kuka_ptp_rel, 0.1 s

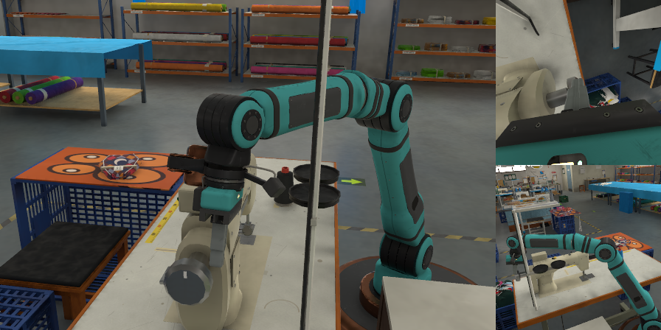R joints -14 24 64 4 79 59, 916 225 230, 19 11 -98, 69 69 21, 0. Camera 1287 816 640, -55 -76 -33, -81 58 1

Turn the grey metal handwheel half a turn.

PTP_REL {A1 0.13, A2 0.08, A3 0.81, A4 0.05, A5 -0.88, A6 -0.20}
GRIP(0.3)
